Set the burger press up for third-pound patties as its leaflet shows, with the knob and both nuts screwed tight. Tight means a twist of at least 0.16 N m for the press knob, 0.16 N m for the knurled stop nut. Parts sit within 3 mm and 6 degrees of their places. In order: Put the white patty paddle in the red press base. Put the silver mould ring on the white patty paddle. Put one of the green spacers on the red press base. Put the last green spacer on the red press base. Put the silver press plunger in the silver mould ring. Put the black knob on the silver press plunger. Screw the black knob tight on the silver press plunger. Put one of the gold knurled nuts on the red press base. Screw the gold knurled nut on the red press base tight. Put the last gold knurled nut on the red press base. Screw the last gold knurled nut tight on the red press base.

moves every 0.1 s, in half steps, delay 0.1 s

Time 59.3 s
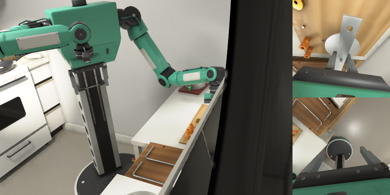C525 R439591470500600500412500452110e348536448 L568657499493590458589487457028e518635594

L509460602503504505500
L511466621503504505500
L512470625503504503500
L513472628502504502500e513484599
L515474628501504504500e525466622
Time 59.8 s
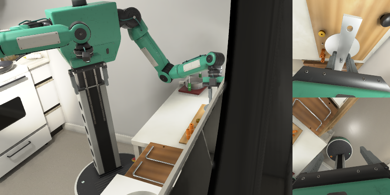C525 R439591471501600500412500452110e348536448 L570649525490591460588490454028e519635612

L517476629502504502500e529450631
L517478630503506503500e517450620
L515478628e508446614
L516478624502504502500e495454599
L515480628502504502500e489448598
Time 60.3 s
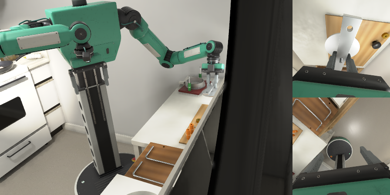C525 R439591471500600500412500452110e348536448 L576643563486591462586493450028e523623645

L513484628502504502500e481450590
L511486629502504500500e472460574
L507490628502504502500e469454575
L503492628e466454571
L499496631502502502500e460462561
